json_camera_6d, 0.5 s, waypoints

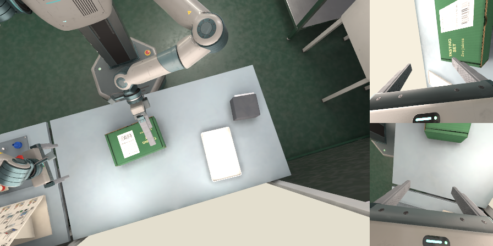R -525 163 920, -3 6 100, 37 93 -4, 128. L -147 45 939, 27 80 53, -23 -48 85, 125. Base. Camera 1132, 0 -15 -99
{"right": {"position": [-0.525, 0.163, 0.920], "rotation": [0.930, -0.365, 0.051, 0.367, 0.929, -0.039], "gripper": 0.128}, "left": {"position": [-0.147, 0.045, 0.939], "rotation": [-0.934, 0.351, -0.057, -0.232, -0.479, 0.846], "gripper": 0.125}, "base": [0.000, 0.000, 0.000]}

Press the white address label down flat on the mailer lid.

{"right": {"position": [-0.524, 0.163, 0.920], "rotation": [0.930, -0.365, 0.052, 0.367, 0.929, -0.039], "gripper": 0.128}, "left": {"position": [-0.083, 0.006, 0.927], "rotation": [-0.931, 0.360, -0.058, -0.238, -0.479, 0.845], "gripper": 0.128}, "base": [0.000, 0.000, 0.000]}
